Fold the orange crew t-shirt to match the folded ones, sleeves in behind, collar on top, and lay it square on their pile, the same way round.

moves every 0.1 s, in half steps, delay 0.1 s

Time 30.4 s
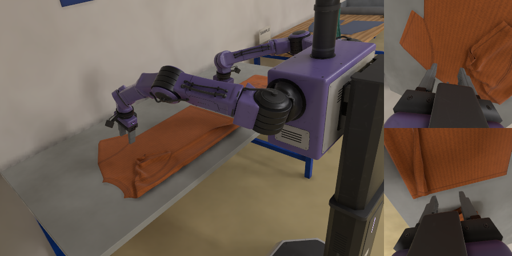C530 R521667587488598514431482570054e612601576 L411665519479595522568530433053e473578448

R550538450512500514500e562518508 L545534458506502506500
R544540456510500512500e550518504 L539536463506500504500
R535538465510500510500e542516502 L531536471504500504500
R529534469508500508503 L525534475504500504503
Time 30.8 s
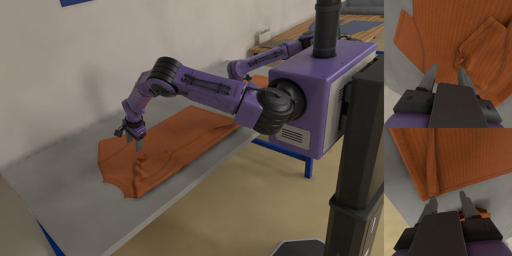C530 R529674578480596521432471568057e622603577 L418671512476594526566535434053e473571443

R521530477506500506500 L517532481
R517530483 L514530488502500502500
R508530492502500502500 L506532494
R504532498 L502534500
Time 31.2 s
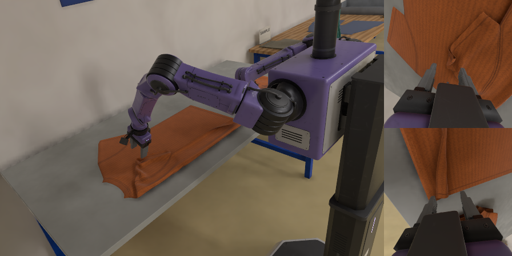C530 R533679575477594525434466567060e625605577 L421676510474593527566538435056e473571443

R500530500 L498534502
R500528500 L496532504
R498522500 L496526504
R498516502 L494522504
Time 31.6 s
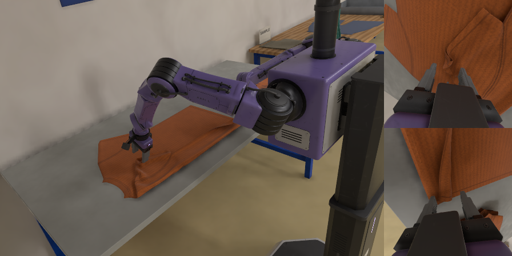C530 R533684575477594525434466567060e624607577 L421682510474593527566538434056e472575445

R494510504 L492514508
R492504508 L490510510
R488502512 L486504512502500502500
R483500519 L485502515
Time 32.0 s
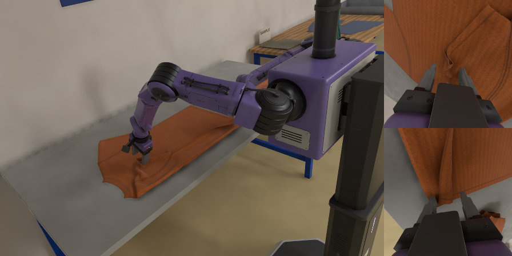C530 R532686575477594525433466566060e623608576 L420685511474593527566538435056e472578446

R479500523 L483502519502500502500
R473500527e482510497 L481502521504500502500
R471500527e480508497 L477502523504500504500
R471500527e480506497 L477500523504500504500
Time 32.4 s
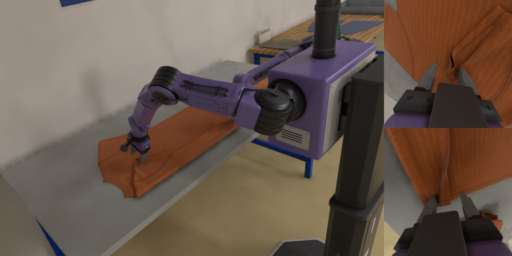C530 R529686579477594525434466567060e620608576 L417685514473592528565539435056e472581447

R473500527e478504497 L477500523504500504500
R473500529 L479500523504500504500
R475500527 L479502523504500504500
R475500525 L477500523504500506500
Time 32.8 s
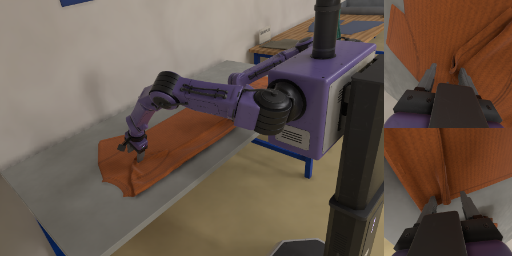C530 R523686584477594525433466567060e616609575 L413685518471591531564542436056e471586449

R475500525 L475500525504500506500
R475500525 L475500525506500506500
R475500525 L475502525506500506500
R475500525 L475500525506500506500
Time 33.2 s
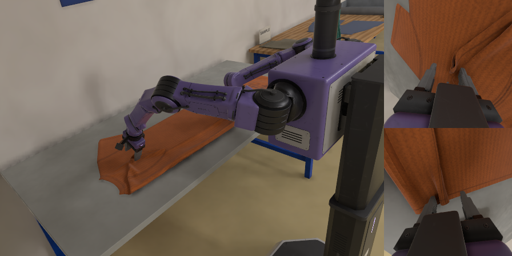C530 R520686588477594525433466567060e613609575 L409685522469589532563545437056e472589451

R475502523 L477500523504500506500
R477502521 L481500521504500506500
R481502519 L485502515504500504500
R485500517e488508494 L488502510
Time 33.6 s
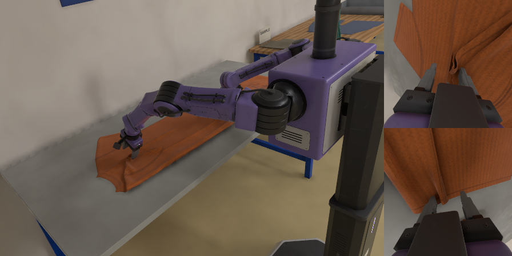C530 R516686592477594525434466567060e608609574 L406685525467588535562548438056e472594453

R489494514500500500500 L492496506
R490486510498500498495 L496488502500500500497
R490472508494500496500 L498474500498500498500
R492458506492500492494 L500458498494500496496
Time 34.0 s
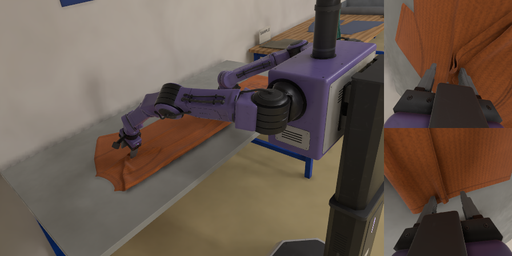C530 R513685594477594524433467567055e606610573 L404684527466587536561549439053e473595453

R496446504490500490500 L504444494492500492500
R498436502488500488495 L506436492490500490496
R500428502486500487500e480474497 L508428492490500488500
R500426500486500487500 L508428492488500488500
